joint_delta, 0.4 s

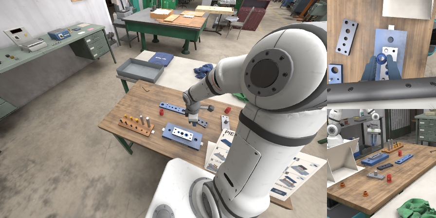R joints -34 15 130 -22 42 129, 389 157 189, 6 -26 -96, -98 -22 0, 21. Torso joints 582. Base. Camera -8 182 767, 56 26 -78, 42 -91 0

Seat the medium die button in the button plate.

R409587525422388528479 B500500500
